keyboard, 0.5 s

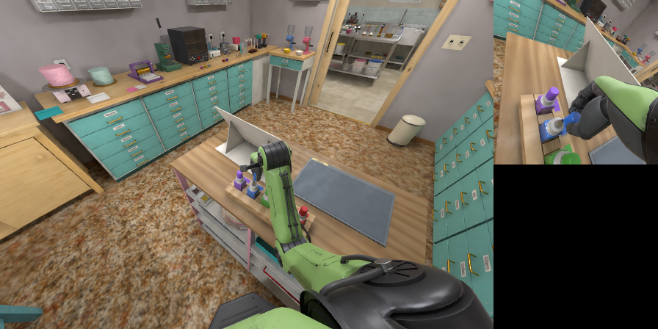R 39 487 416, 0 100 0, -18 0 98, 16, tips 16 31 124, 24 61 125, 5 62 126, -10 43 56. Base. Head -17 46. Camera 666, 0 72 70, 100 0 0

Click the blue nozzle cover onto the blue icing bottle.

> a9 f2 w2 q2 x15
